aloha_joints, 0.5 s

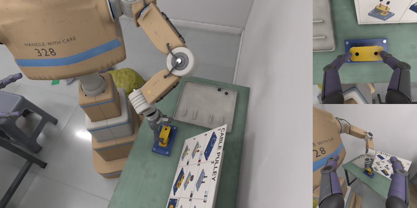R joints 37 47 -12 122 -60 39 159, 301 -116 522, -13 99 -7, 99 13 0, 126, tips 0 -74 146, 0 74 147. L joints 73 28 -118 103 -71 -35 -41, 320 303 84, 15 26 -95, 87 -50 0, 70, tips 0 46 146, 0 -41 146. Torso joints 623. Base. Camera 735 254 993, -54 4 -84, 20 98 -8
[1.267, 0.495, -2.057, 1.791, -1.244, -0.618, -0.724, 0.55, 0.000, 0.046, 0.146, 0.000, -0.041, 0.146, 0.642, 0.826, -0.205, 2.121, -1.056, 0.689, 2.782, 1.00, 0.000, -0.074, 0.146, 0.000, 0.074, 0.147, 0.623, 0.000, 0.000, 0.000]

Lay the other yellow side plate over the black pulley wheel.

[1.254, 0.500, -2.055, 1.765, -1.215, -0.611, -0.754, 0.44, 0.000, 0.039, 0.146, 0.000, -0.029, 0.145, 0.642, 0.826, -0.205, 2.121, -1.056, 0.689, 2.782, 1.00, 0.000, -0.074, 0.146, 0.000, 0.074, 0.147, 0.623, 0.000, 0.000, 0.000]
